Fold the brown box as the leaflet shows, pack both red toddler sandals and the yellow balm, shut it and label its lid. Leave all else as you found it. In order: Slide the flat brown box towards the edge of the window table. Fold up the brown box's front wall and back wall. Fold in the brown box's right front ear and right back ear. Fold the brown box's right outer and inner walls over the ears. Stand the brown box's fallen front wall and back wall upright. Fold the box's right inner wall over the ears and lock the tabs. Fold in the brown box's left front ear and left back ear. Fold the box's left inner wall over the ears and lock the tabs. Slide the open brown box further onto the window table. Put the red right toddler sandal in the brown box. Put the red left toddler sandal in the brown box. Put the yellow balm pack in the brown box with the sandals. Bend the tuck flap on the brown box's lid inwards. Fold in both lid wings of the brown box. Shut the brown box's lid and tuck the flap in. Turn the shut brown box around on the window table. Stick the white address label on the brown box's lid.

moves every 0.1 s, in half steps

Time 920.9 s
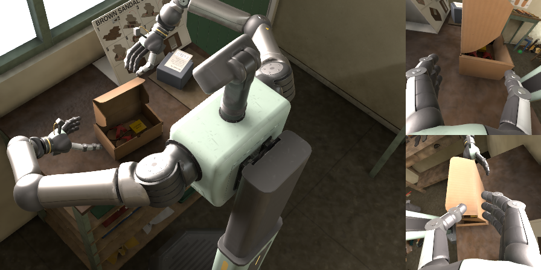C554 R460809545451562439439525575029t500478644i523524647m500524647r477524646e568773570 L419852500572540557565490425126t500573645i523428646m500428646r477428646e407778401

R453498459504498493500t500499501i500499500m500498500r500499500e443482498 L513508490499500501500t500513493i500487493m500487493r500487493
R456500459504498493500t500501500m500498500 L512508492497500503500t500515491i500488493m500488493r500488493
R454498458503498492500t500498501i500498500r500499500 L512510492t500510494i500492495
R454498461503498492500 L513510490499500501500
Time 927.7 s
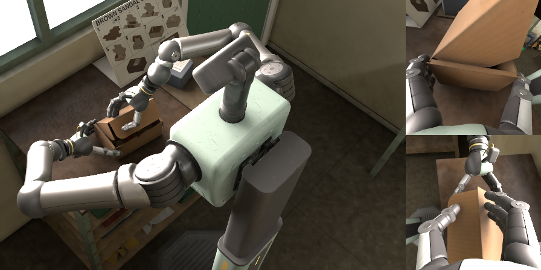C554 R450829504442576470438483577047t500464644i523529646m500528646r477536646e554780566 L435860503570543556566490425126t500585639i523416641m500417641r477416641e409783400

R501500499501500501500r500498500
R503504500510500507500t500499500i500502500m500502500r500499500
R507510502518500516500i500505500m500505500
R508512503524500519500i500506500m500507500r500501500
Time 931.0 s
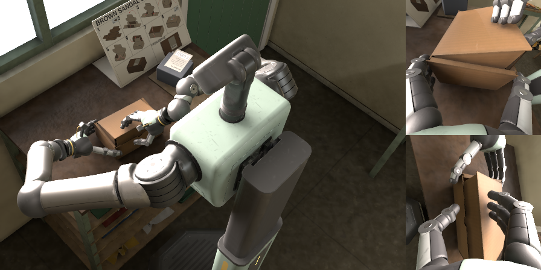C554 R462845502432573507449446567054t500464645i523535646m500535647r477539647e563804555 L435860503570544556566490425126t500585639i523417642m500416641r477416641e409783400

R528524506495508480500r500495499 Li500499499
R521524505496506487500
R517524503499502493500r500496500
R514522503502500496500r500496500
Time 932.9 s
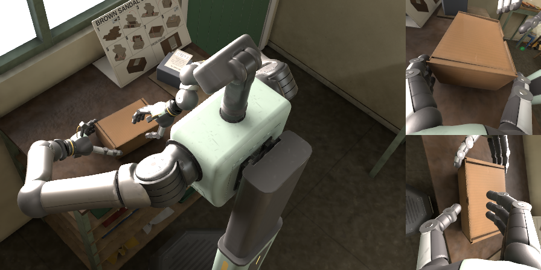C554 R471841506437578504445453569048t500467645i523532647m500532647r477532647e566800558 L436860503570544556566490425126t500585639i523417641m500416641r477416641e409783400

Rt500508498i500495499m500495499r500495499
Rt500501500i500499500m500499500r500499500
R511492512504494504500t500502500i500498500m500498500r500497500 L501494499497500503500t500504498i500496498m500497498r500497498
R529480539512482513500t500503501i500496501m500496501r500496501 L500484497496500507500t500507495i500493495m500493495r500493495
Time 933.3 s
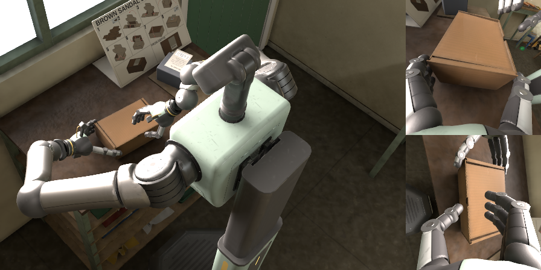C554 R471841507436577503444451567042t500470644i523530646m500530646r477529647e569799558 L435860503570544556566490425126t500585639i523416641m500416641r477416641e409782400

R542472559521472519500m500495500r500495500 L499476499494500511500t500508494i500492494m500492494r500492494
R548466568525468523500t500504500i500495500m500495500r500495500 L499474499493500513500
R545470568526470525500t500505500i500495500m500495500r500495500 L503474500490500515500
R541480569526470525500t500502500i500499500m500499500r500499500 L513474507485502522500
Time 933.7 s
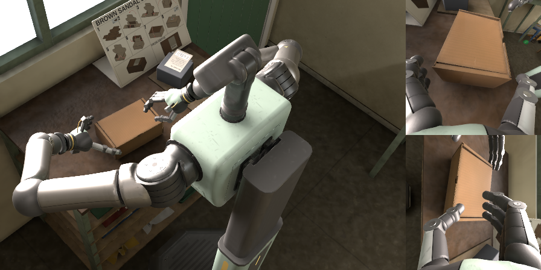C554 R480835521425567500440433544033t500474645i523525647m500525647r477524647e602788558 L435855503565554553567492426126t500592634i523409635m500408635r477409635e407777398

R538486566523470525500t500505499i500497499m500497499r500497499 L521474513482504528500
R539488568522470523500t500502500i500497500m500498500r500498500 L525474518481506529500
R541488566523472522500t500503500i500498500m500498500r500498500 L526472516481506529500
R541490563523472522500t500500501i500500501m500500501 L525472515481506529500e496454551
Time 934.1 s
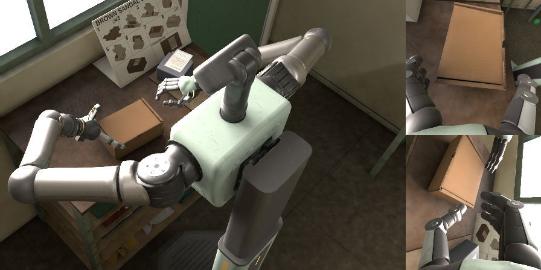C554 R487832534417556494445419521028t500477645i523522646m500522646r477522646e621770555 L439851506555571544566495425126t500593633i523408635m500408635r477408635e405769405

R539490562523472522500t500501500i500499500m500499500 L525472515482506531500e498452559
R539490562523472522500t500499500 L525472515482506531500
R542492565519482518500 L529480516479504531500
R545496568511504512500 L535490525477502530500
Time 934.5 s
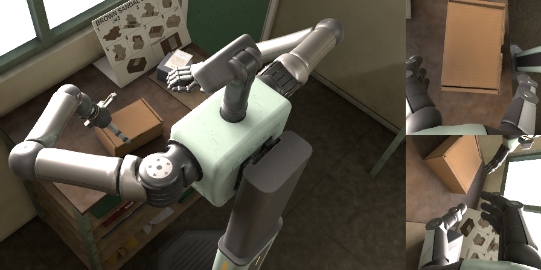C554 R496830548411544485456410496027t500477645i523522647m500522647r477521647e626758553 L443845509539587531563499423126t500593633i523408635m500408635r477408635e406759418

R548500571504522510500 L539498529474500533500
R549502572503530509500 L539500529474500536500
R549500572501530507500 L540502528474500533500
R546500572501530507500 L540502528474500533500e580466628
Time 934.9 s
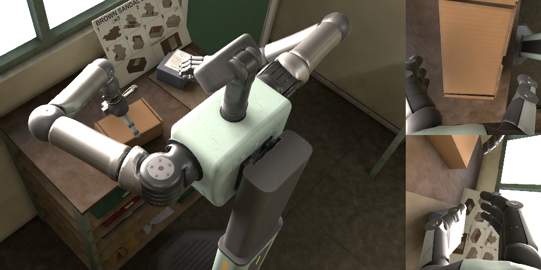C554 R506830565407538501462408499027t500477645i523521647m500521647r477521647e629750551 L451845516515598512563500422126t500593633i523408635m500408635r477408635e415752444

R546500572501530507500t500501500 L532508522479500528500e578468605
R546500572501530507500 L515522510490500515500e545494556
R545498571501528507500 L503534497e516512520
R543498569501528507500 L499540493e505524509
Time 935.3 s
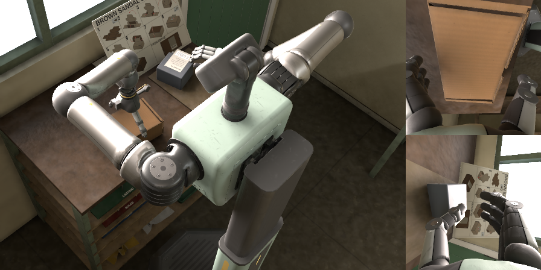C554 R518831584408532524468405507027t500477645i523521647m500521647r477521647e629748551 L456850520500600500563500422126t500593633i523408635m500408635r477408635e426750458

R543498569501530507500 L497538497e505528509
R547502573501530507500 L500540497e507528510
R539498559503524506500 L503528500
R520500527
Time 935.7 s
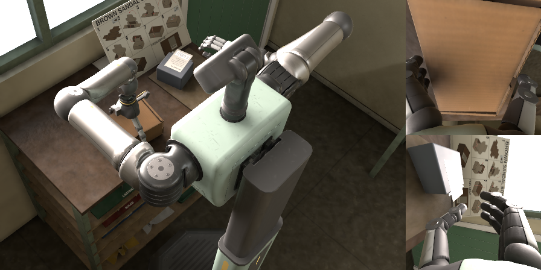C554 R526831599413528541474404512026t500478645i523521647m500521647r477521647e629749550 L456858519500600500563500422126t500593633i523408635m500408635r477408635e427755459

R504498504501504501500
hold
L499498496
hold
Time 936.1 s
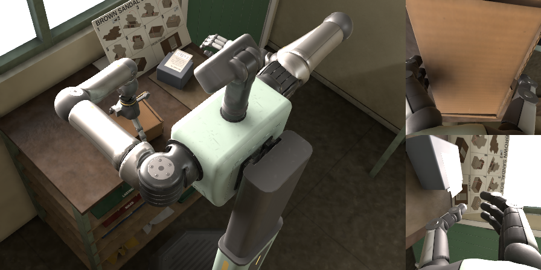C554 R528831601414527544476404512026t500478645i523521647m500521647r477521647e629750550 L456859519500600500563500422126t500593633i523408635m500408635r477408635e427755459

R499498496
R497498494 L500498497
hold
L499498496
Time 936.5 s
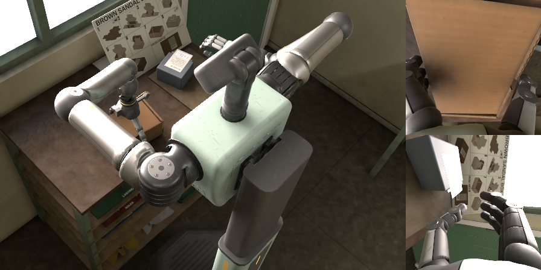C554 R527831601414527544476404512026t500478645i523521647m500521647r477521647e629750551 L456859519500600500563500422126t500593633i523408635m500408635r477408635e427755459

hold
hold
Lt500499501i500501501r500501501
Lt500495504i500504504m500504503r500504504
Lt500492506i500508506m500507505r500508506
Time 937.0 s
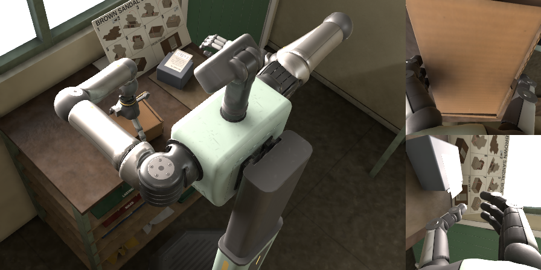C554 R527831601414527544476404512026t500478645i523521647m500521647r477521647e629750551 L456859519500600500563500422126t500592634i523409636m500408635r477409636e427755459

Lt500489507i500511507m500510507r500511507
Lt500488508i500512508m500512508r500512508
Lt500494503i500505503m500510506r500501500
Lt500501499i500498498m500502501
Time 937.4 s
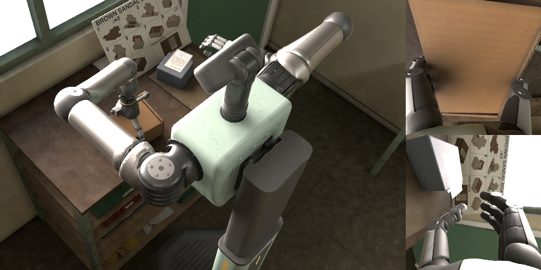C554 R527831601414527544476404512026t500478645i523521647m500521647r477521647e629750551 L456858519500600500563501422126t500584640i523418642m500419643r477418642e427755459

R499498496 Lt500497501i500501500r500502500
Lt500493503i500503501m500501500r500505502
Lt500489506i500506503m500505502r500507504
L500500497500502500500t500490505
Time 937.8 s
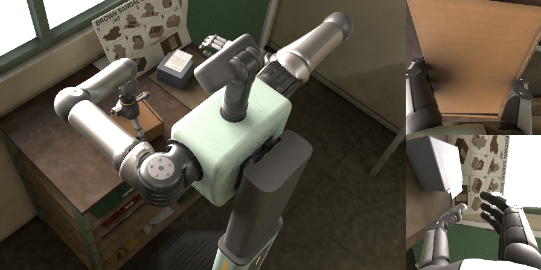C554 R527831601414527544476404512026t500478645i523521647m500521647r477521647e629750551 L456859519500600500563500422126t500582641i523419642m500419642r477419642e427755459

L500500497500524500500m500505502
L500502497500550500500
L499502496500564500500i500506503r500502501
L499504496500570500500m500503502e508480509
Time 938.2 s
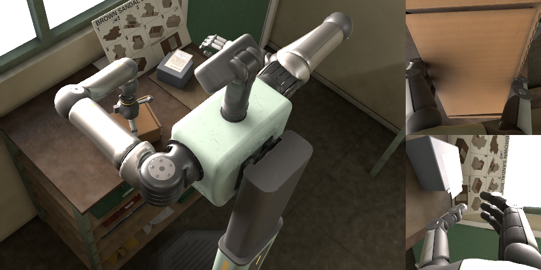C554 R527831601414527544476404512026t500478645i523521647m500521647r477521647e629750551 L456858519500600501530501405126t500582641i523417641m500420642r477421643e427753460

L499504496500572500500i500509504
L502502496500572500500
L502502496499570501500i500510505m500505502r500499500
L502504496499572501500e512480513
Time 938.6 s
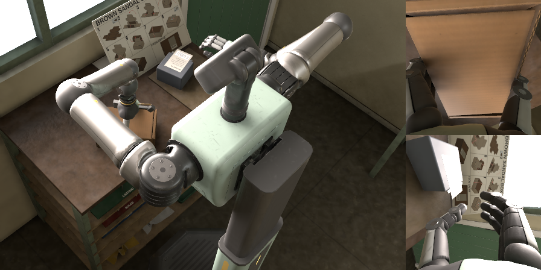C554 R527831601414527544476404512026t500478645i523521647m500521647r477521647e629750551 L456858520500600501485501401126t500582641i523417641m500419642r477421643e428748461

L502504496500572500500
L499504496500572500500
R500498497 L500504494499572501500m500502502r500504502e514482512
L500504494499570501500
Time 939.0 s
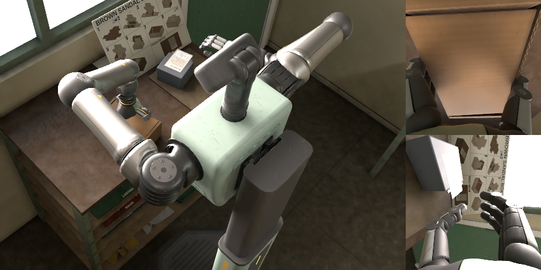C554 R527831601414527544476404512026t500478645i523521647m500521647r477521647e629750551 L456858520500600500433500426126t500582641i523417641m500419642r477420643e430744463

L500504497500572500500
L500504497500572500500i500511505m500505502r500502501e517480512
L499504496500572500500
L500504494500572500500e510496507
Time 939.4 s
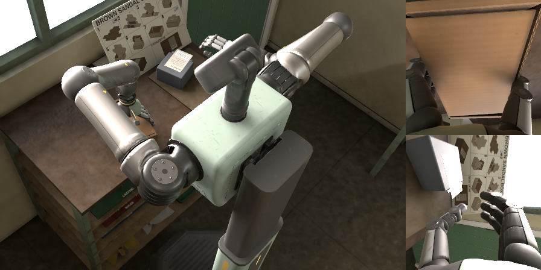C554 R527831601414527544476404512026t500478645i523521647m500521647r477521647e629750551 L456858520500600500405500470126t500583641i523417641m500419642r477421644e433739464

L500504494500572500500
L500504494500574500500e503504503
L500502497501574501500m500502501e504506504
L500504497501574501500e499514501
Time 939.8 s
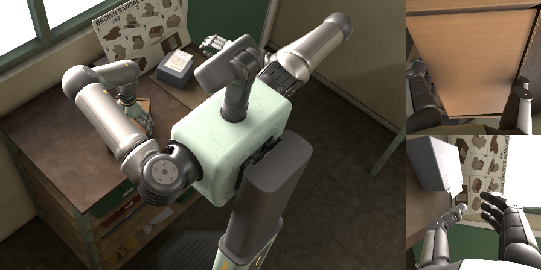C554 R527831601414527544476404512026t500478645i523521647m500521647r477521647e629750550 L456858520500600500403500523126t500583641i523418641m500419642r477421644e433739464

L500504494500574500500
L500504494500574500500e503506503
L500504497500572500500
L500504497500572500500e504502504
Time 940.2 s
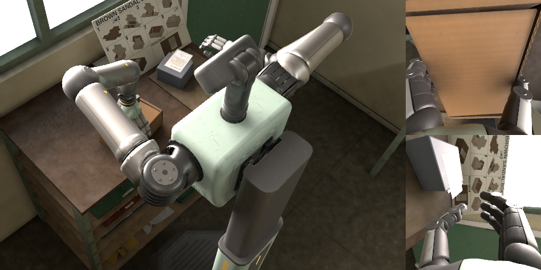C554 R527831601414527544476404512026t500478645i523521647m500521647r477521647e629750550 L456858520500600500424500565126t500583641i523418641m500419642r477421644e433739465

L500502497501550501500
hold
L502504496501506499500
hold
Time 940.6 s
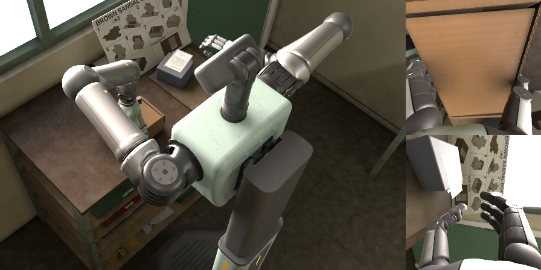C554 R527831601414527544476404512026t500478645i523521647m500521647r477521647e629750551 L456858520500600500439500579126t500583641i523417641m500419642r477421644e433739465

hold
L500498497500500500500
Lt500491504i500512505r500501500
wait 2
Li500509505
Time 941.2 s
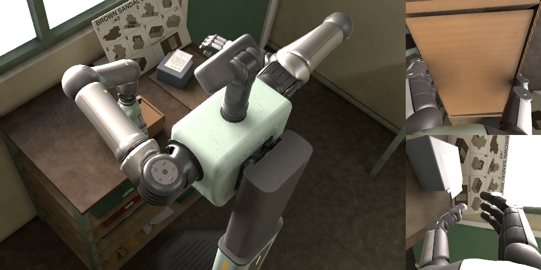C554 R527831601414527544476404512026t500478645i523521647m500521647r477521647e629750550 L456858520500600500438500578126t500582641i523419642m500419642r477422644e433738464

R496508498501500501500 Lt500496502i500504502m500501500
R494518500 Lt500501500i500500501m500499500
R493524501501500504500 Li500501500r500499500
R494522503503500506500 L500498497t500499500
